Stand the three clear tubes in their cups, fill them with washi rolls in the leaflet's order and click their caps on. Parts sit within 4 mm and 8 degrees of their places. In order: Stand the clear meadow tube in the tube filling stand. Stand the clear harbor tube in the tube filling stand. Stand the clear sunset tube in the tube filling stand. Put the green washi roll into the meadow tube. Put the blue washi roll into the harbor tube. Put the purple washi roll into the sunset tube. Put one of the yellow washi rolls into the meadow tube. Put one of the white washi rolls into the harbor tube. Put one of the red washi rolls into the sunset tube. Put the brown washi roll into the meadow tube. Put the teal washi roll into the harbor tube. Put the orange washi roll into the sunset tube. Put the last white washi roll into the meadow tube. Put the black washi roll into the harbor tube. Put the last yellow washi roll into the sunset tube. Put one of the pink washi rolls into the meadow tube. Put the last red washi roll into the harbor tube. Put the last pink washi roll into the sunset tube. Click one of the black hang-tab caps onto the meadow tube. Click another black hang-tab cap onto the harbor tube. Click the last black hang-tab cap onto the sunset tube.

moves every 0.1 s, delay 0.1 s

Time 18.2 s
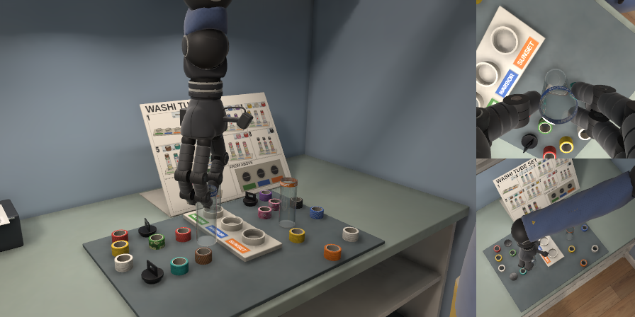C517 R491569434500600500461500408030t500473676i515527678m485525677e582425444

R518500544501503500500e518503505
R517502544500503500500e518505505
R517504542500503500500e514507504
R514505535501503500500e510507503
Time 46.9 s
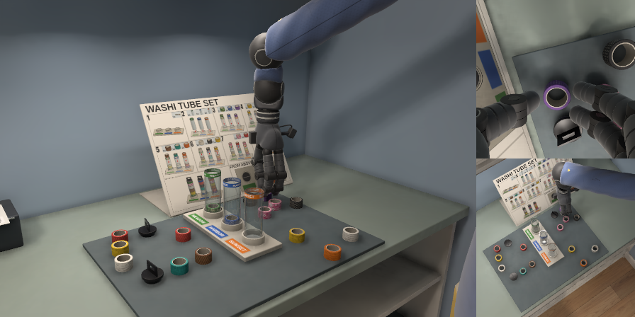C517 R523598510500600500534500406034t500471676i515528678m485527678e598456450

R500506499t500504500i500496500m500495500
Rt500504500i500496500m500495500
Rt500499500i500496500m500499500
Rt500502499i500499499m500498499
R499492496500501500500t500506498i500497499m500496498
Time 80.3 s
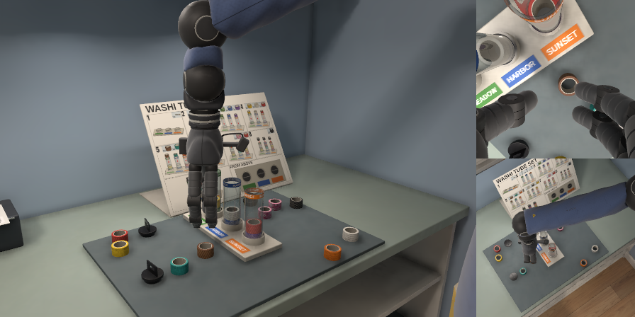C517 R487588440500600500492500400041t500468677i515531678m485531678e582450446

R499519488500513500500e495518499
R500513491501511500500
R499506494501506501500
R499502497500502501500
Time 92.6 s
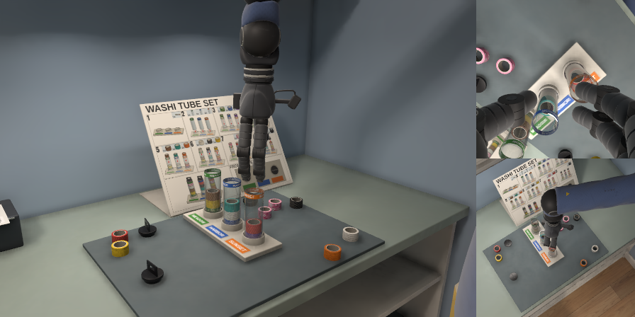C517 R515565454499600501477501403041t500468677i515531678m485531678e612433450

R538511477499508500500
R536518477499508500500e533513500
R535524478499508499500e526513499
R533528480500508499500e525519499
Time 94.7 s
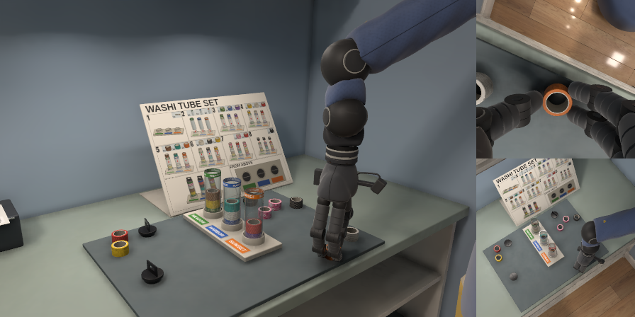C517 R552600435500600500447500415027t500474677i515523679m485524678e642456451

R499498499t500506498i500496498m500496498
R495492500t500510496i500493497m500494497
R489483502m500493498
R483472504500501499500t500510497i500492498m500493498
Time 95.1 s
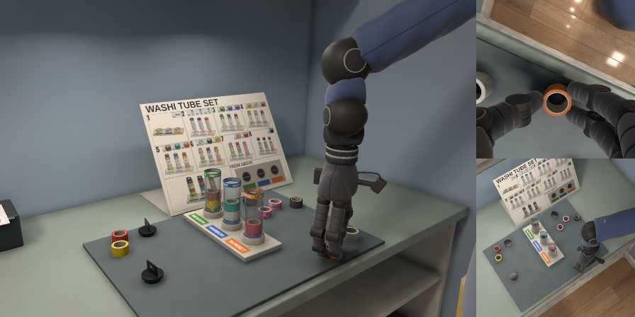C517 R552599435500600500447500415024t500475677i515522678m485523678e642456451

R478464505
R476459506500501500500m500492498e485476501
R475459506500501500500e483476501
R474460507e482479501
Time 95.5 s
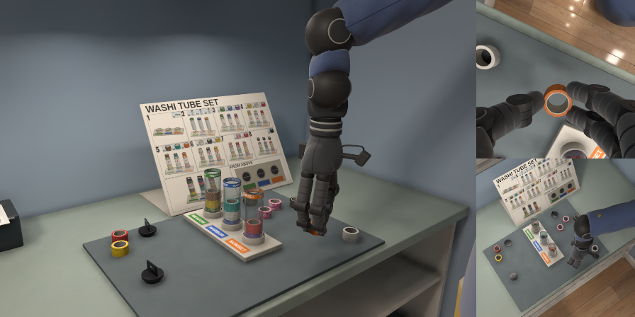C517 R542583438500600500446500416023t500476676i515521678m485523678e634445451

R471461509500501500500e480479501
R468467509e476484501
R464472510500502499500e471487501
R461482511e466493501
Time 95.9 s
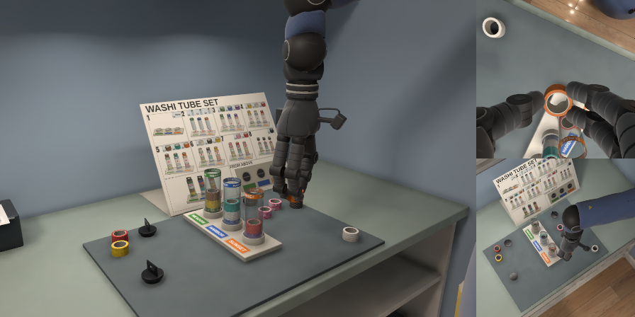C517 R529568441500600500445500416023t500477676i515520678m485523678e624437451

R461494511500501500500e466501501
R469503508500501500500e473506501
R479506505e479506500
R490503501
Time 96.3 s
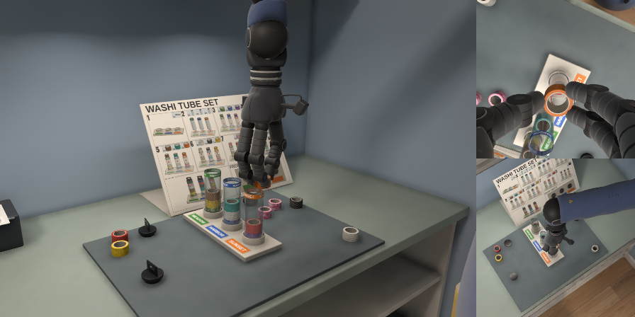C517 R514567446501600500443500418022t500477676i515520678m485523678e611437451

R497499499
hold
Rt500507498i500497499m500492498
Rt500506498i500498499m500494498
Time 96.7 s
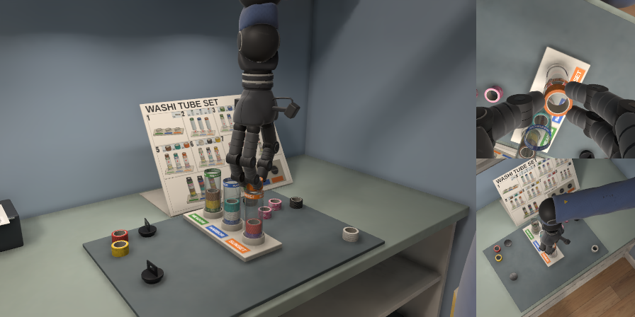C517 R513567446501600500443500418022t500477676i515519678m485523678e610437451

hold
R499499499m500493498
R499499499
hold
hold
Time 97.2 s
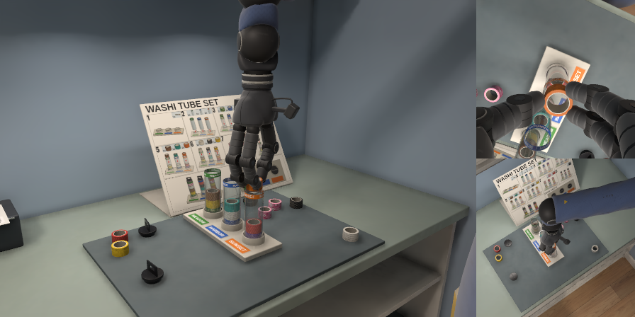C517 R512567446501600500443500418023t500477676i515520678m485523678e610437451

R499500499
R499502499
R500503498
R500502498
R500502499
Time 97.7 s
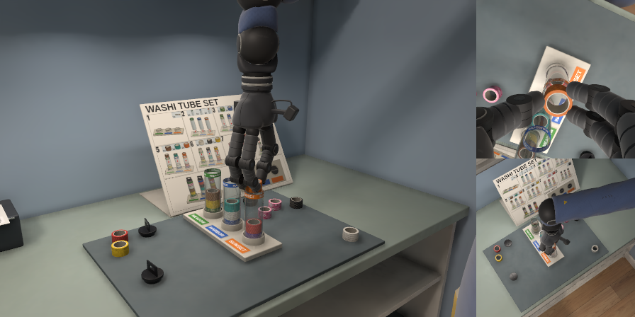C517 R512568446501600500443500418023t500476676i515521678m485523678e610438451

R500502499
Ri500495499
R499500498
Rt500507498
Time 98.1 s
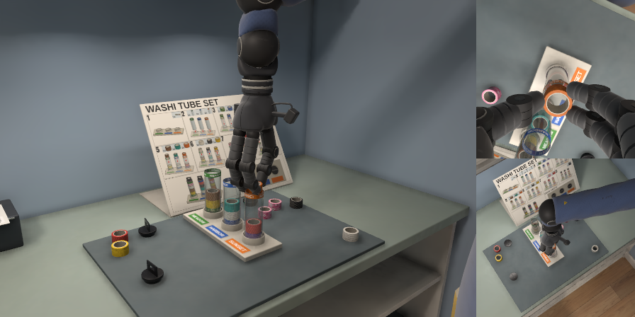C517 R512570446500600500443500418023t500476676i515521678m485523678e610439451

hold
Rt500508497i500494498m500492497
R500500499t500504499i500497499m500496499
Rt500501500i500500501m500501500
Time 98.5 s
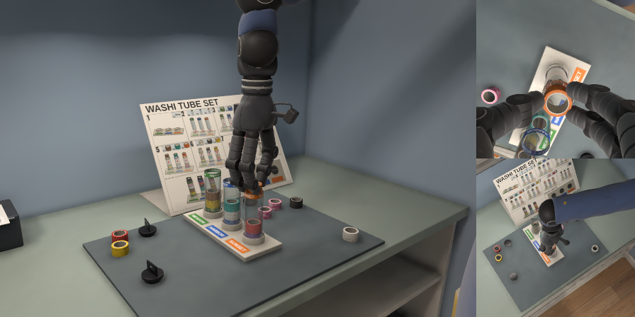C517 R512570446500600500443500418023t500476676i515521678m485523678e610439451

R500500499t500499500i500502500m500502500
Rt500498500i500503500m500503500
Rt500496499i500505500m500504500
Rt500493500i500510501m500507500
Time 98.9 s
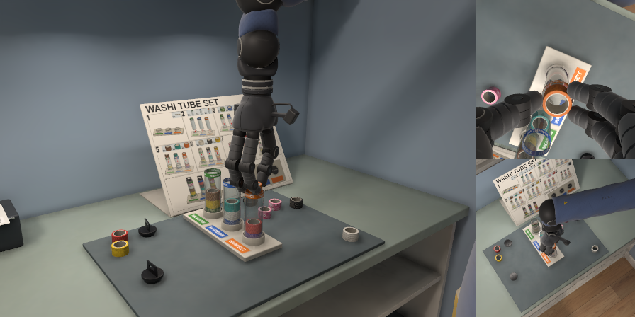C517 R512570446500600500443500418029t500473677i515524678m485526678e610439451

Ri500508500m500505500
Rt500497500i500505500
hold
R505495499
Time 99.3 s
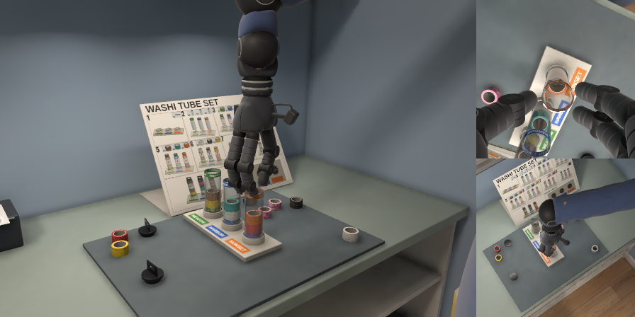C517 R512570446500600500443500418041t500468677i515531678m485531678e610439451

R513489500
R526488502
R539492504
R546501504e546500499
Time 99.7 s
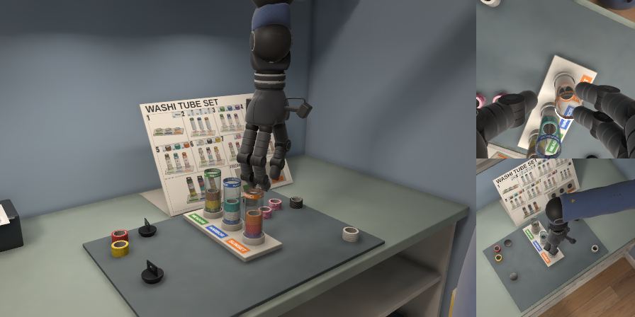C517 R520567447500600500443501418041t500468676i515531678m485531678e617437451

R548511504e545505498
R547520504e542511497
R545525504e538515496
R542527505e537516495
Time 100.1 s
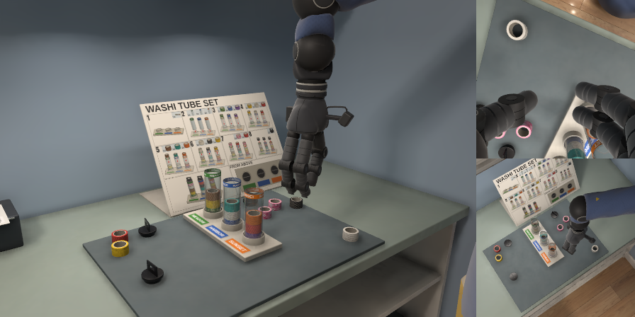C517 R541573450500600500443500418041t500468676i515531678m485531678e635439451

R541529504e536519494
R540531503e531518494
R536531503e528518494
R529527502e523515495
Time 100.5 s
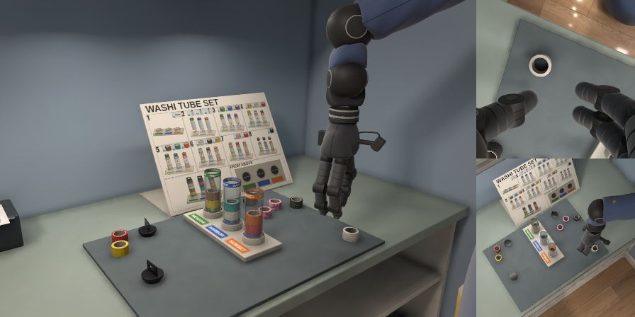C517 R560588454500600500443500418041t500468676i515531678m485531678e653447449

R521521501e516512496
R511511501
R505504499
hold
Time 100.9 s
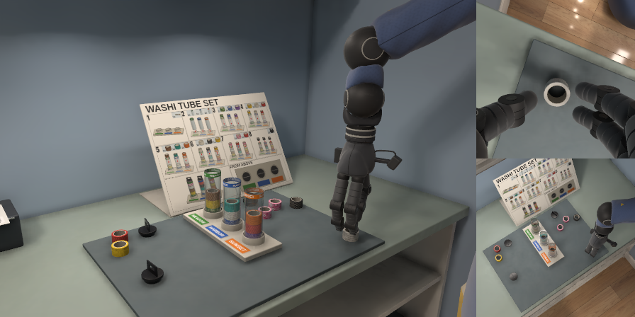C517 R567595455500600500443500418041t500468676i515531678m485531678e657451448

hold
R499500499i500499500m500499500
R499506499t500505500i500495500m500494500
R500511499500501501500
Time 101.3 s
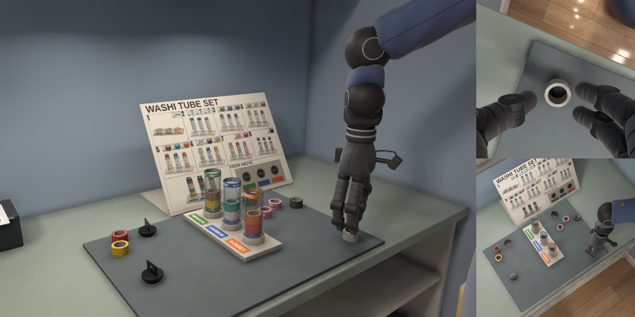C517 R567595455500600500443500418040t500468676i515531678m485531678e657451448

R500511499t500505500i500495500m500494500
R500509498t500505500i500495500m500494500
Rt500505500i500495500m500494500
R499500498t500499500i500495500m500494500
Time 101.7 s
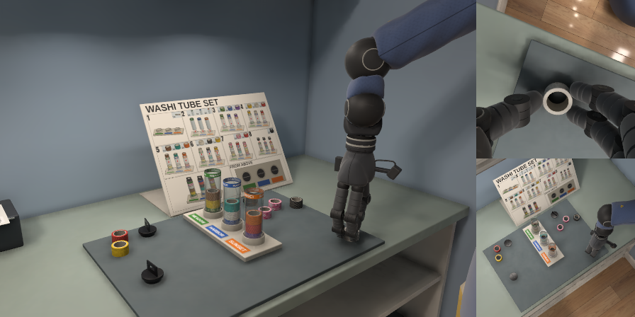C517 R567600455500600500443500418026t500475677i515524678m485523679e657454448

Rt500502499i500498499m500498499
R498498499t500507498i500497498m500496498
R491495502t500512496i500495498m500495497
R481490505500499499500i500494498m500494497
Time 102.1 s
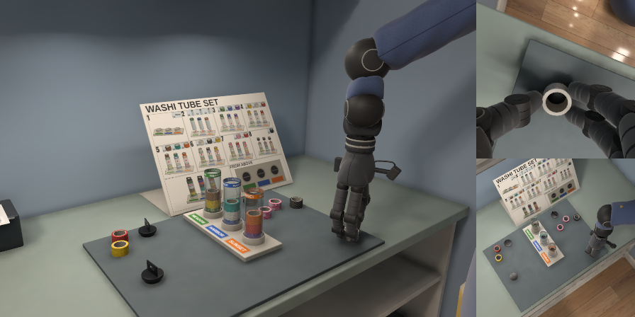C517 R566600455500600500443500418025t500475676i515523678m485522678e657454448

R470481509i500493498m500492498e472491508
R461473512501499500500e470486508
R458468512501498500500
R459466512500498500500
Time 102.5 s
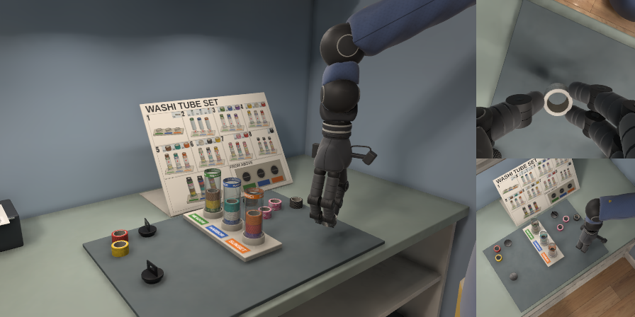C517 R552591459500600500444500417024t500476676i515523678m485522678e646450450

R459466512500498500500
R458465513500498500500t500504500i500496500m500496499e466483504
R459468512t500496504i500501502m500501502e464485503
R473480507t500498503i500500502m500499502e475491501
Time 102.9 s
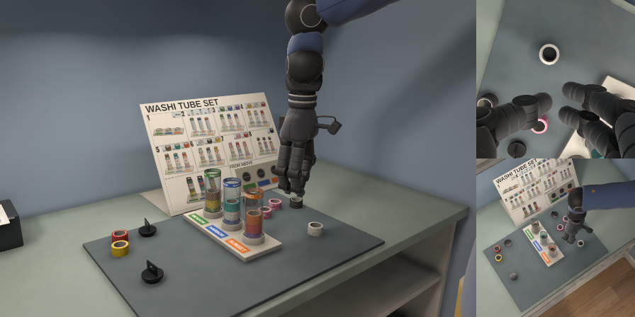C517 R534577464500600500447500416007t500485674i515516676m485514676e632443451

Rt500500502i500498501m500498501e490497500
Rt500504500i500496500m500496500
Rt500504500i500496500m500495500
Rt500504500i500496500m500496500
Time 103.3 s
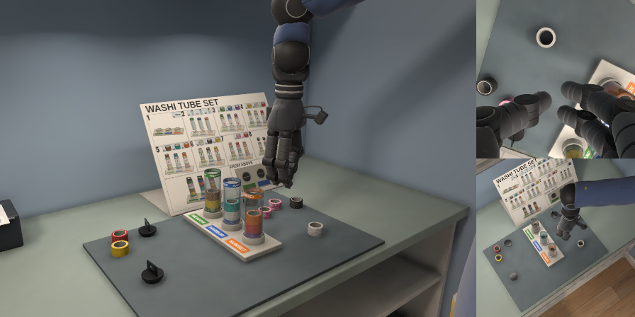C517 R530574466500600500447500416004t500486676i515514678m485511678e626440451

Rt500504500i500496500m500495500
R501499498t500493500i500506500m500509500
R509502496t500483500i500516500m500518500e506500500
R517509493t500481500i500519500m500521500
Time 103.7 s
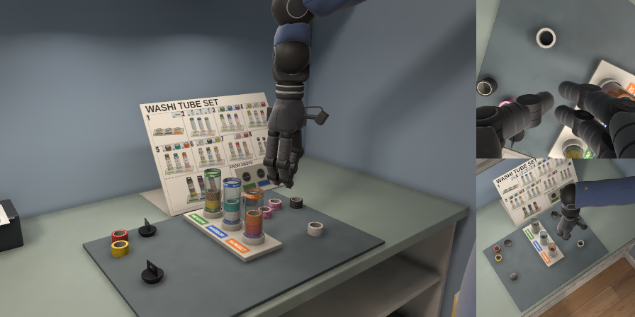C517 R531575465500600500447500416007t500484676i515514678m485513678e626440451

R524519491t500487500
R528530490
R527533492
R522531492
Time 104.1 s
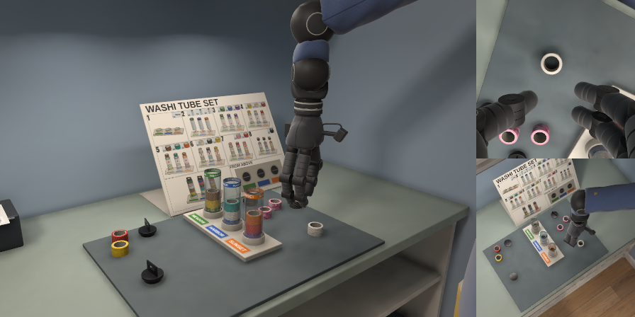C517 R541585463500600500446500416040t500468676i515531678m485530678e634444451

R517524493e511514499
R511515495
R504506497
R501501498
